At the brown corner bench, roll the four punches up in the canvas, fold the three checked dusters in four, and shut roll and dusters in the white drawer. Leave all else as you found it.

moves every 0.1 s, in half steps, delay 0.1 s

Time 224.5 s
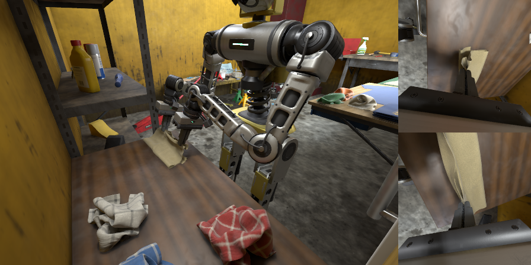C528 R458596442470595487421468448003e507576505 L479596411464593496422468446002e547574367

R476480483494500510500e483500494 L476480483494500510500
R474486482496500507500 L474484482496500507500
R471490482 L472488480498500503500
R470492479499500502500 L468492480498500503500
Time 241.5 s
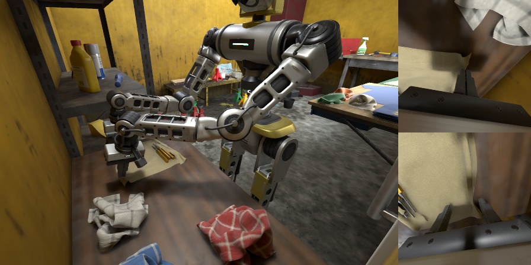C528 R419605416489599499416490446065e480568459 L431606378466593512420478444001e522553363

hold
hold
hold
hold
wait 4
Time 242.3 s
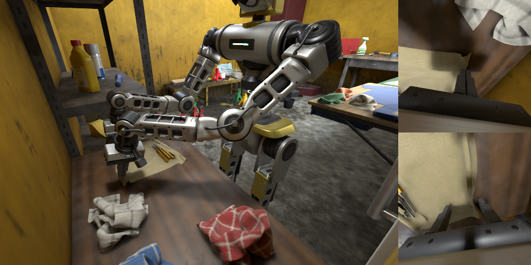C528 R419605416489599499416490446065e480568459 L431606378466593512420478444001e522553363

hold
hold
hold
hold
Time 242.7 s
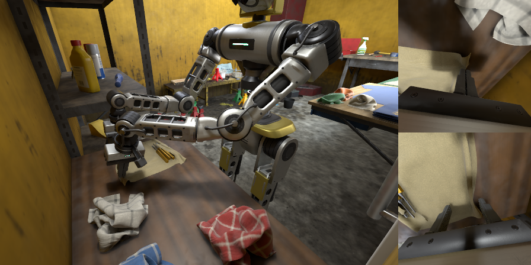C528 R419605416489599499416490446065e480568459 L431606378466593512420478444001e522553363

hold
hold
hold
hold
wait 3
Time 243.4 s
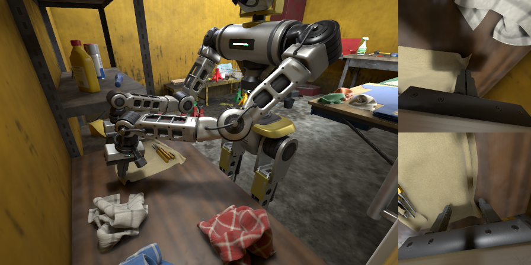C528 R419605416489599499416490446065e480568459 L431606378466593512420478444001e522553363

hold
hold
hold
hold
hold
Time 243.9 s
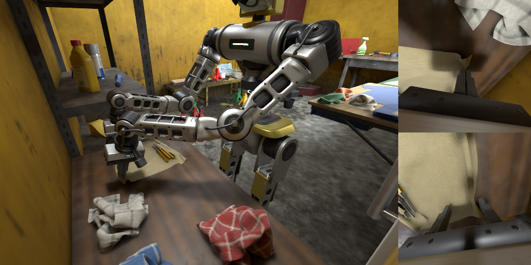C528 R419605416489599499416490446065e480568459 L431606378466593512420478444001e522553363

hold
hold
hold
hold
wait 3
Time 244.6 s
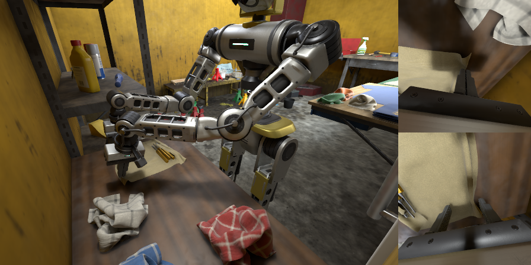C528 R419605416489599499416490446065e480568459 L431606378466593512420478444001e522553363

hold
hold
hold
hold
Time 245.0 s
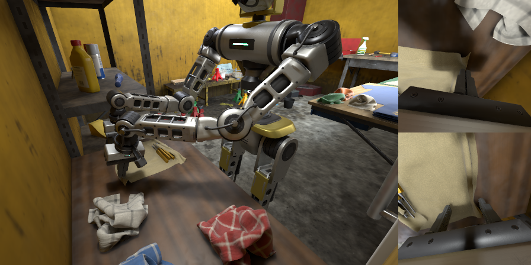C528 R419605416489599499416490446065e480568459 L431606378466593512420478444001e522553363

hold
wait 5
R494500494503500499496
R489500491505500496492
R490500489504500493500
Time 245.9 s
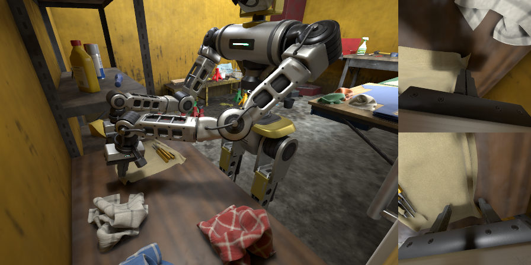C528 R418605415490599500416491446056e479567457 L431606378466593512420478444001e522553363

R491500492504500493495
R490504494
R490508494501500498494
R493514496
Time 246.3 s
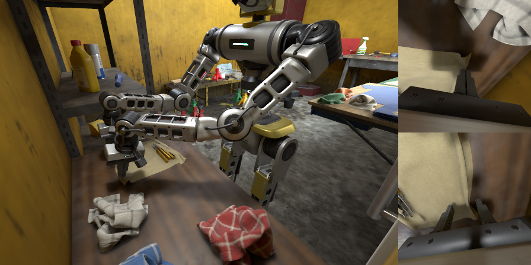C528 R416606413493600503416496446052e476564455 L431606378466593512420478444001e522553363

R493516496500500500490
R495516497
R498510496
R499506497
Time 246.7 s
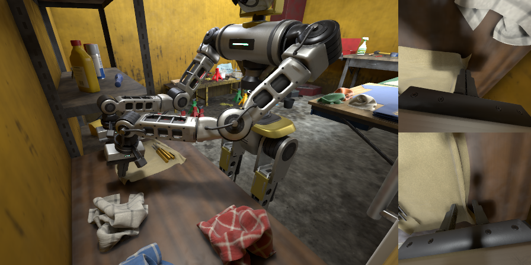C528 R414609412494600503416497446036e475563454 L431606378466593512420478444001e522553363

R498502499
hold
R500500500500500500465
hold
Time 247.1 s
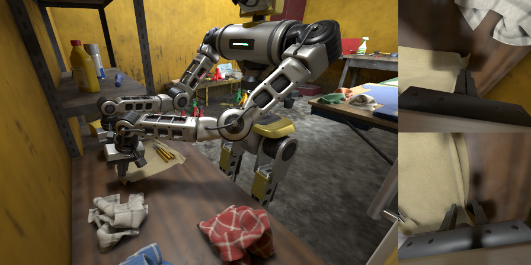C528 R414610412494600503416496446036e475563453 L431606378466593512420478444001e522553363

hold
hold
hold
hold
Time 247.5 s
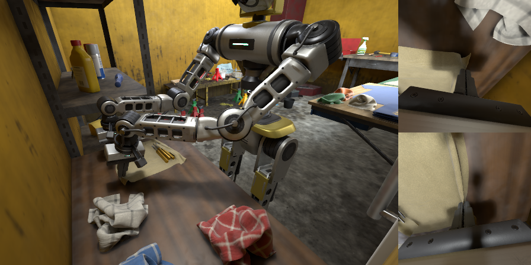C528 R414610412494600503416496446002e475563453 L431606378466593512420478444001e522553363

hold
hold
hold
hold
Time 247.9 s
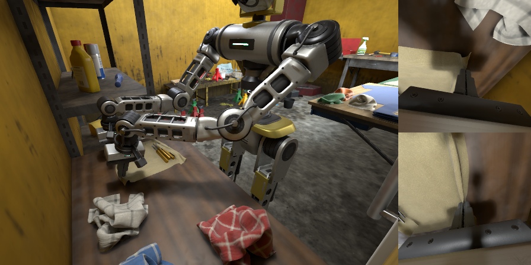C528 R414610412494600503416496446002e475563453 L431606378466593512420478444001e522553363

hold
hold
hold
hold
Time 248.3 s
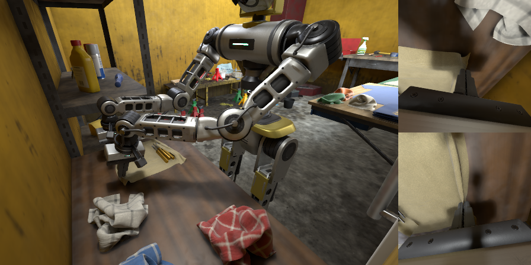C528 R414610412494600503416496446002e475563453 L431606378466593512420478444001e522553363

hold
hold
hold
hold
